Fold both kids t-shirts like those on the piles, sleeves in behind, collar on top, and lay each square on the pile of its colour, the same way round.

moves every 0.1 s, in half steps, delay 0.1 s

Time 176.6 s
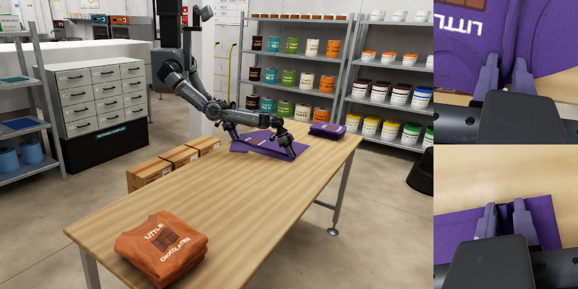C523 R608680625546582465439500420021e493623650 L532680683544583467440500420021e481649785

R502504507500500500495 L502504507500500500495
R502504507 L502504507
R502506507501500501497 L502504507501500501497
L502504507
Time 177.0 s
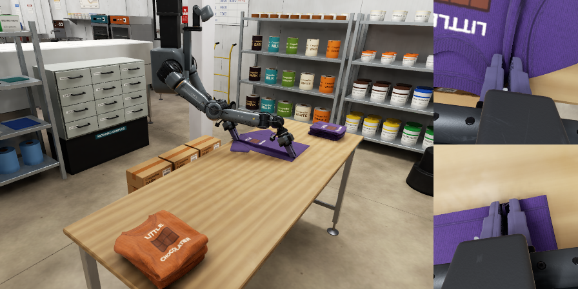C523 R609680626546582465439500420006e494623650 L532680684544583467440500420007e480650786

R501504504 L503504506500500500495
R502504507500500500495 L503504508
R502504507 L503504508
hold
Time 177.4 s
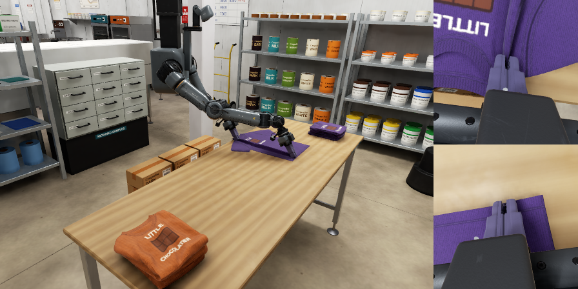C523 R610680627546582465440500420004e495622651 L533680685544583467440500420004e480650786

hold
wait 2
Le484508496
Le470514493
Le472512492
